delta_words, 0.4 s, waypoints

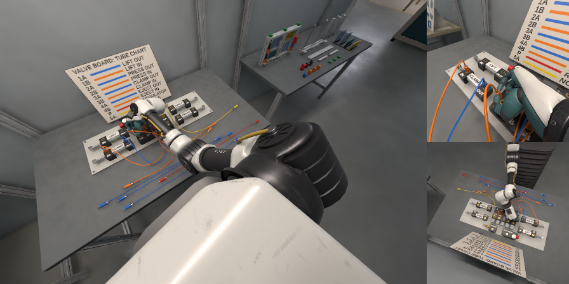R -406 619 395, -28 84 -47, -86 0 52, 3, tips 18 34 106, 19 58 108, 7 45 62, -10 43 56, -22 42 51. Base. Head -45 60. Camera 695, 0 87 50, 100 0 0

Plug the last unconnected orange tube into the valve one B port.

R right 1 down 1 close 3t500507497i501492496m500500500r500500500l500500500 B500500500
